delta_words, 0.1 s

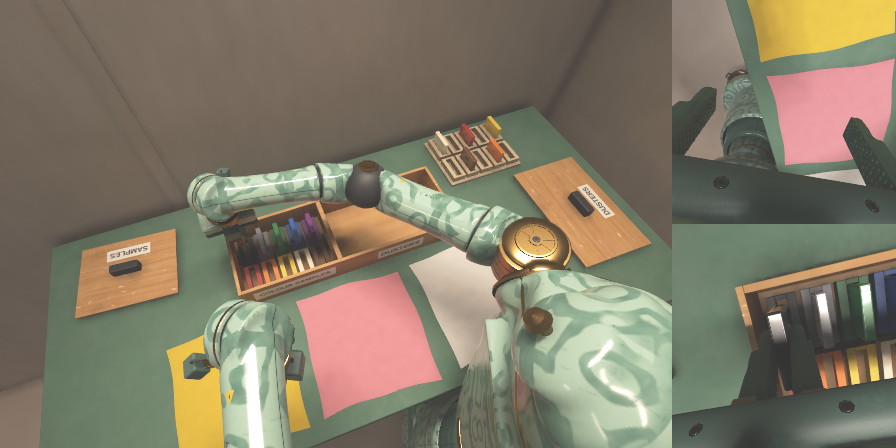R -261 756 473, -7 97 24, 94 -2 33, 12. L -109 614 120, 0 100 0, 9 0 100, 110. Base. Camera 870, -3 84 54, 100 4 0

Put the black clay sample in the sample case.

R left 1 down 27 away 2 tipleft 1 close 3 L right 1 B500500500
